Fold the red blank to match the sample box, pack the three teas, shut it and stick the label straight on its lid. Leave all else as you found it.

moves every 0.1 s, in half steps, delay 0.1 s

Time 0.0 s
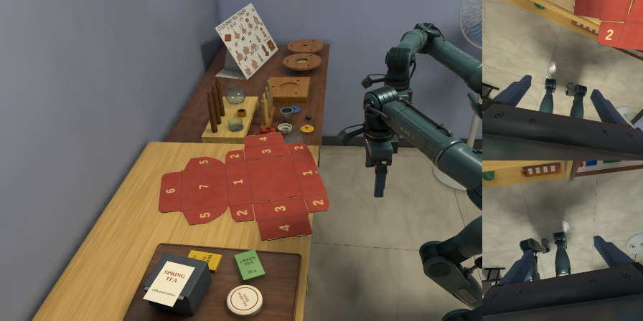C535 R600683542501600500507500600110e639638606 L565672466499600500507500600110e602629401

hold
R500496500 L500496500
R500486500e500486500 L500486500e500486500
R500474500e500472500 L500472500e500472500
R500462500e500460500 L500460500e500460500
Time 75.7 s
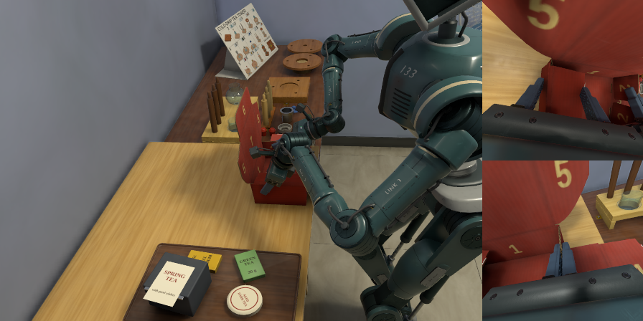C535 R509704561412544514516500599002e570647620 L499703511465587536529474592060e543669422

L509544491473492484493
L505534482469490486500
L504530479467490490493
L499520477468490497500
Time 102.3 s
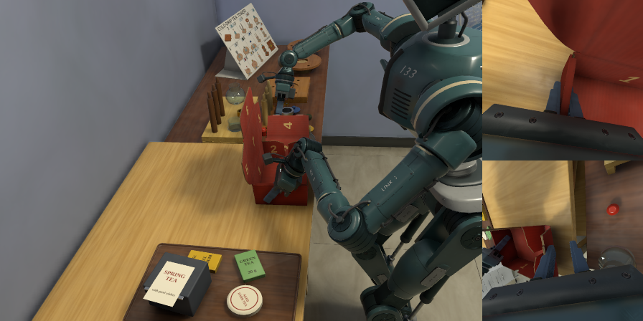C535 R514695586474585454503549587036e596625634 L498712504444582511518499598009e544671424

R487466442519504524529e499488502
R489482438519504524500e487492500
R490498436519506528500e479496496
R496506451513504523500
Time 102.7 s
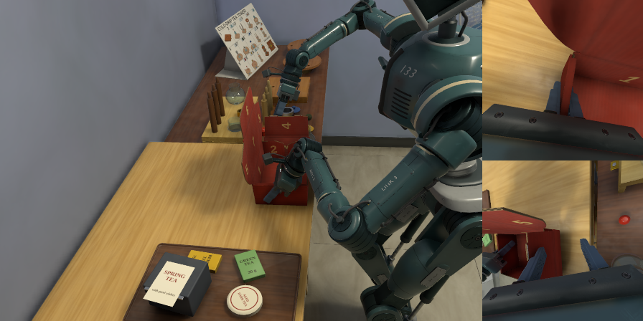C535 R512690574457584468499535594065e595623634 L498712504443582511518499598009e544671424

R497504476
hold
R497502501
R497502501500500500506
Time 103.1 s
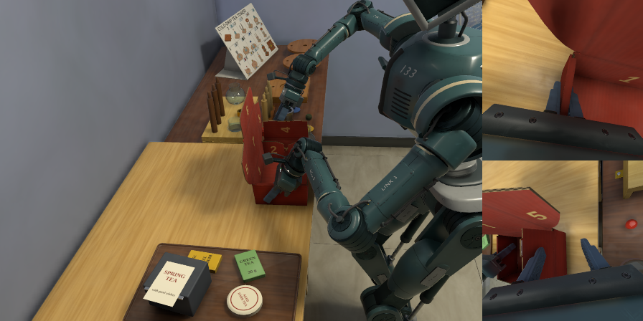C535 R512691571453583470498533594065e594623633 L498712504443582510518500598009e544671424

R493500483501500503500
R485498454503500508506
R482504434502500510500
R483520433
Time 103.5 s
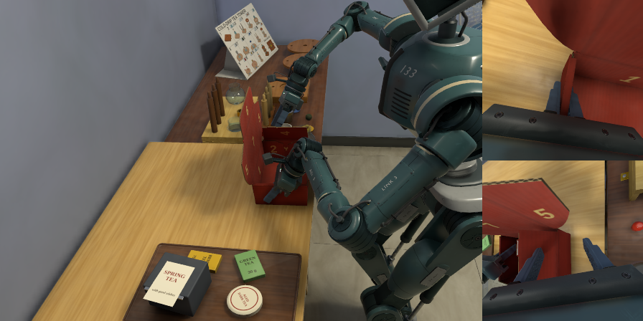C535 R510691563449581471496532595072e587624632 L498712504444582511518499598009e544671424

R487534442
R493548453501502498497
R497552471505504494500
R502548488508504488494
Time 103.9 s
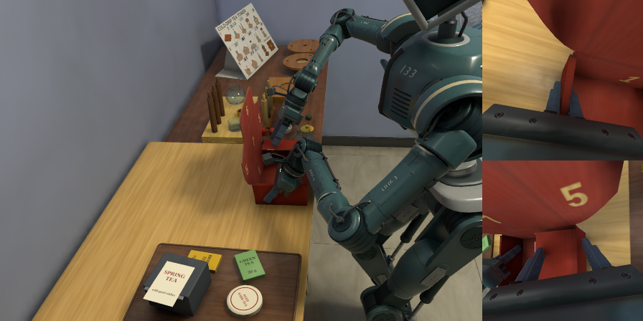C535 R509699553449581473498530595069e576629627 L498712504443582511518499598009e544671424

R505544498509506482500e463502481
R510546498508506480492
R510546503512506477500
R515550501516508474492
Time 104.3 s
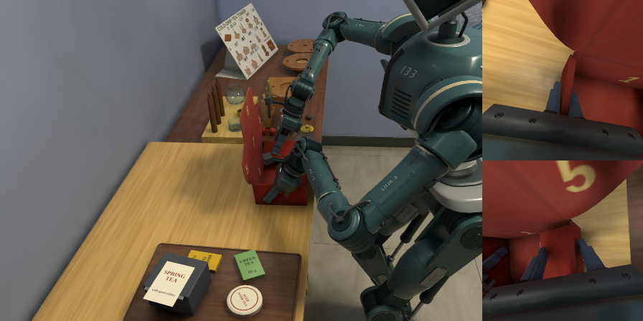C535 R510706554458589483506522597056e569629624 L498712504443582510517500598009e544671424

R512544508522510475500
R513540509524510476492
R509530518528510481500
R510520521530510486484
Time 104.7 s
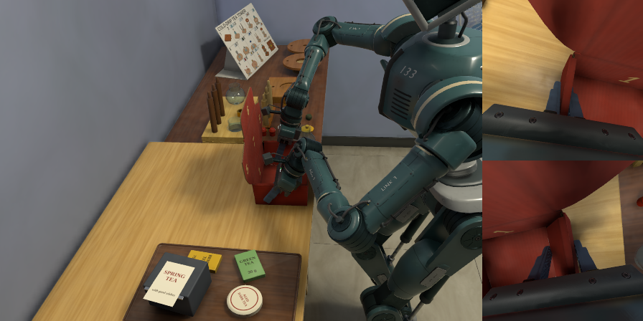C535 R513713556471596502515502599042e560630617 L498712504443582510517500598009e544671424

R505510521524508492500
R501504516515504497466
R500506518
R499510515511504501500
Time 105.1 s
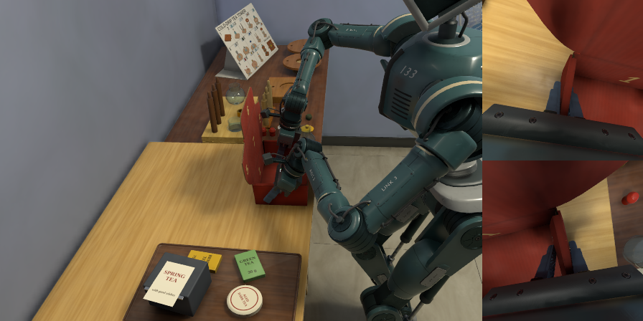C535 R513713558473596508517496598019e558630616 L498712504443582511518499598009e544671424

R498512512512502502500
R498510508509500505500
R495508502503498508500
R493506501498498512500
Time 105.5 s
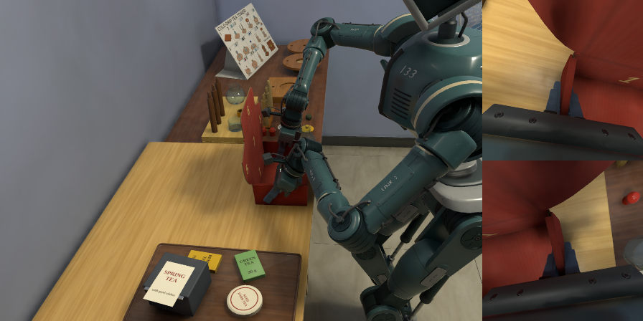C535 R513714559472596506517499599009e560630617 L498712504443582510518500598009e544671424

R491506500499496520500e510504507
R488506501504498527500
R488506501503498529500
hold
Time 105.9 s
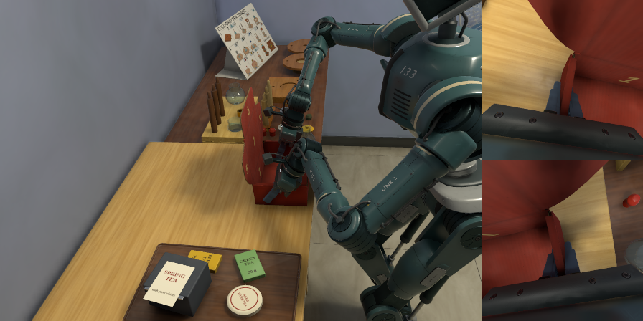C535 R513713560465594507517499599009e560630618 L498712504443582510518500598009e544671424

R493506501502498514500
hold
R493506501500498513510
R492508503502498517506
R491506504503498524500
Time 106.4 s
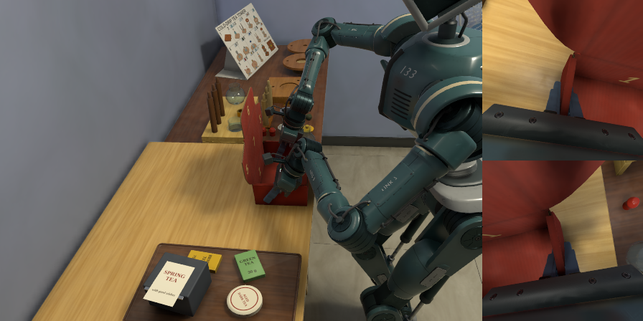C535 R512714559462592507516499599013e561631618 L498712504443582510518500598009e544671424

R491500504505500530500
R491494504508500533485
R493498501505500525500
R496504500501498516500
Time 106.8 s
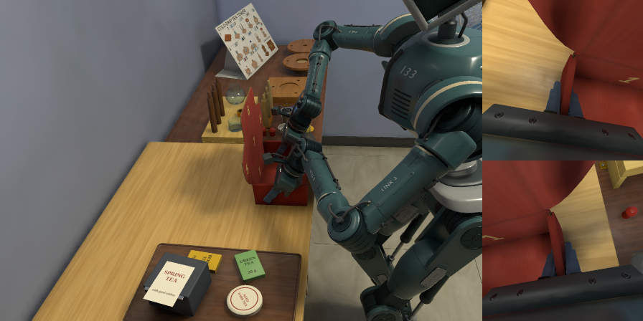C535 R511713560446583510517499599009e563634619 L498712504443582511518500598009e544671424

hold
L498520499
hold
hold
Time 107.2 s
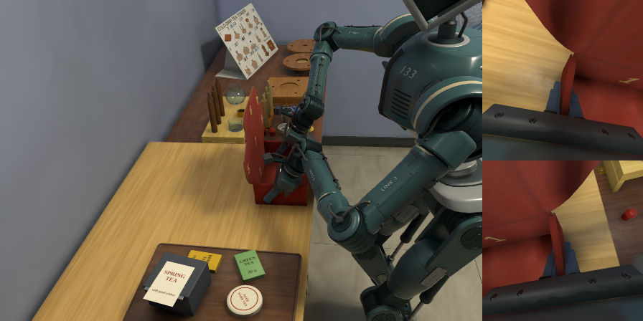C535 R511713560445583510517499599009e563635619 L498712504443582511518500598009e544671424

R497510501
R496516503
R496520503
R497526505501496512510
R496530507501496512506
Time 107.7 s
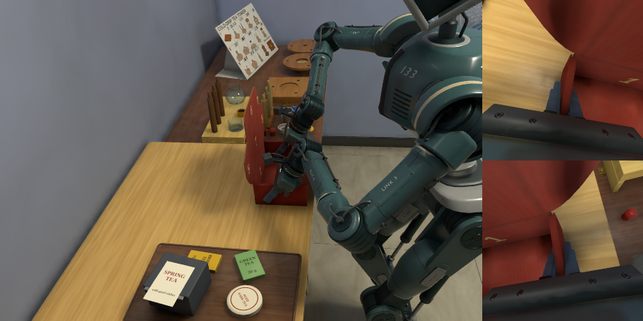C535 R511713560445583510517500599009e563635619 L498712504443582511518500598009e544671424

R499532511503498511526
R500536513508500506500e497518494
R502538514511500506500e490518488
R501540516515500506500e485516485
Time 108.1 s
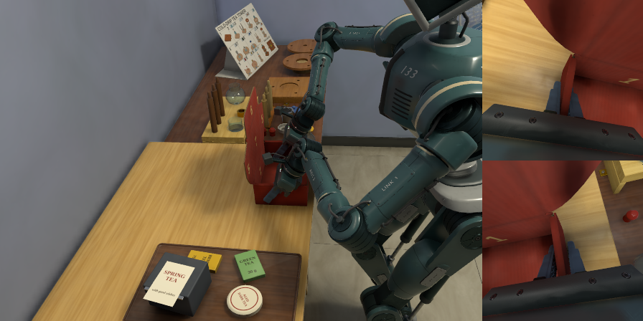C535 R510713560444582510516498599029e562635618 L498712504443582511518500598009e544671424

R500540518521500504500e482522482
R502542519523500503500
R500542518522500505500
hold
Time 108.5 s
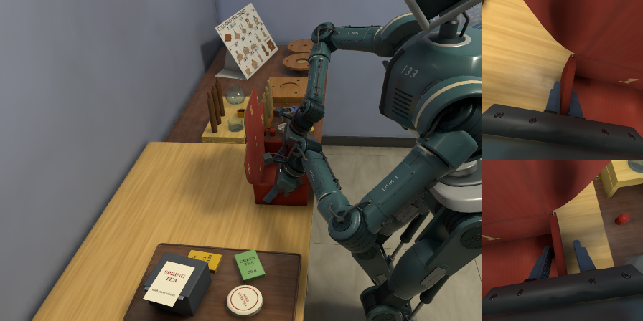C535 R511713561446582518515489598040e560634616 L498712504443582511518500598009e544671424

hold
hold
R498534508503500508500 L498524499501498503511
R498528504496500507500 L497528496501498503531
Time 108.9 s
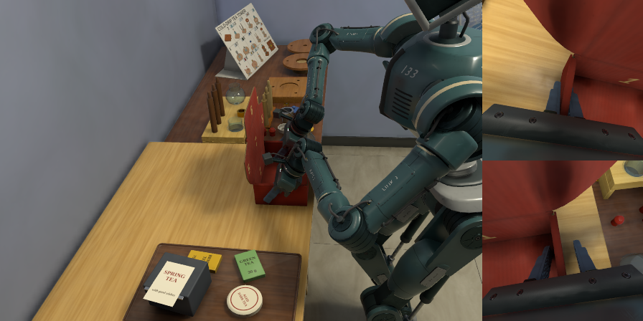C535 R511713562447582521515485598040e559635615 L498712504443582511518500598009e544671424

R499522502495500506500 L498534495498498504500
R497516501493500505500 L497540489493498505500
R498510499491500504500 L496544487486498506500e501504507
R496504498491500504500 L495548484480498508500
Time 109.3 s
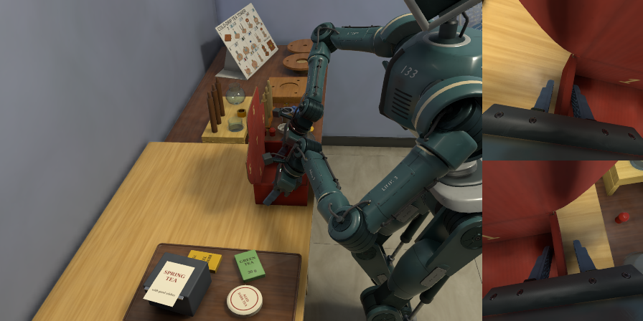C535 R511713561448584515515492599040e561634617 L498712504444582509518502598040e543670425

R497500496490500502500 L493550483479500510500
R496494495490500502500 L493550483481500510500
R495494497 L494550486486498511500
R495498497497500501500 L495550488
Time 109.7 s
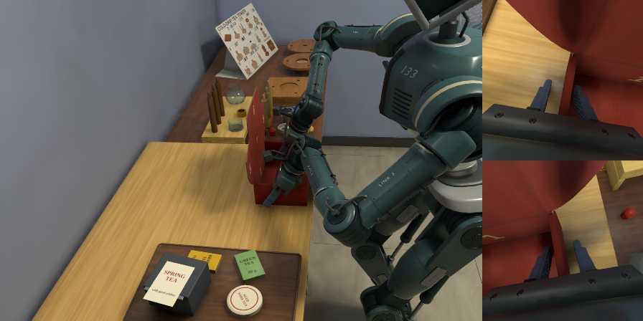C535 R511712560448585509516499599040e563634619 L498713502443582499519514597040e541669428

hold
hold
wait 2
R495504502
R492506503
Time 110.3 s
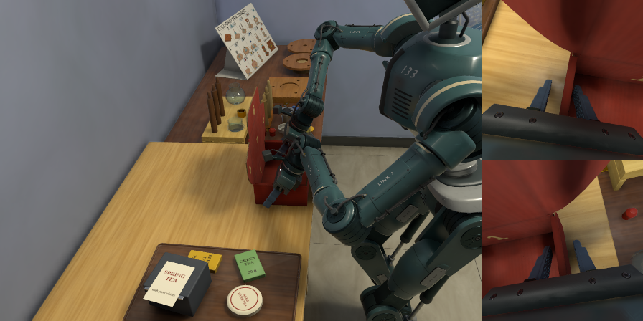C535 R511712559448585508516500599040e563634619 L498713502444583498519515597040e541669428

hold
hold
hold
R517470498e507480508 L497536496507498508500
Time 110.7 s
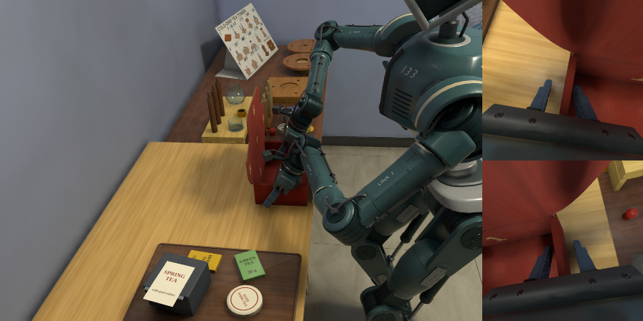C535 R511712560448585508516500599040e563634619 L498713502444583499519515597040e541669428

R539436493500500500540 L500522500515498506500
R551420497501500498540 L503506504520498506500
R553426507500500496540 L506490505521500504500
R550448537498498486540 L522466500513500505500
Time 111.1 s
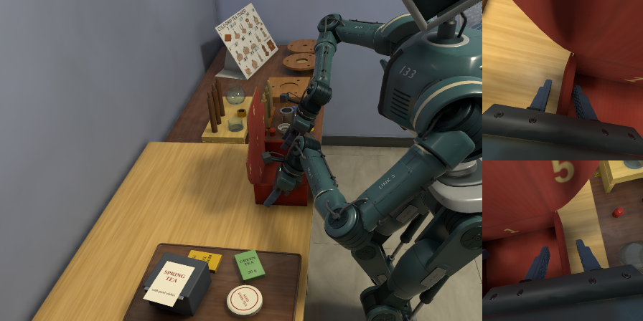C535 R520698560449585508515500599058e569627624 L499712504446584509519502598040e543670424

R546472567499496477540 L537440494
R543490586499496472540 L545430492e492486489
R540500588498496470533 L545432492e488482496
R537512589496494469500 L545432492
